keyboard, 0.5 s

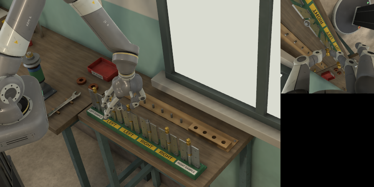R -215 1203 1321, -12 98 14, -97 -9 -22, 8, tips 0 -15 174, 30 96 176, 0 16 177, -30 95 177. Camera 1365, -9 65 75, 99 14 0

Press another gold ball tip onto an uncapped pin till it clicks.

> a1 f11 s1 x8 middle 0 -1 -1
